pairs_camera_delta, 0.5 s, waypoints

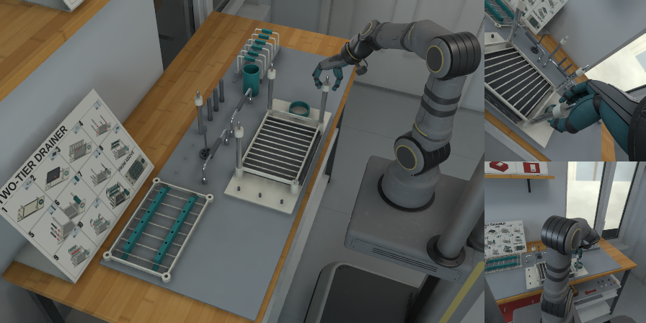R 250 -223 1477, 2 68 73, -93 -26 26, 31, tips 13 18 105, 20 61 105, 5 61 106. Base. Camera 1141, 0 -67 -74

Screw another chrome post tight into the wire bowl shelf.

position x=-1 y=-2 z=+0 rotation rx=+0.0 ry=-48.4 rz=-51.7 thumb thumb_x=+0 thumb_y=-1 thumb_z=+0 index index_x=+0 index_y=+0 index_z=+0 middle middle_x=+0 middle_y=+0 middle_z=+0
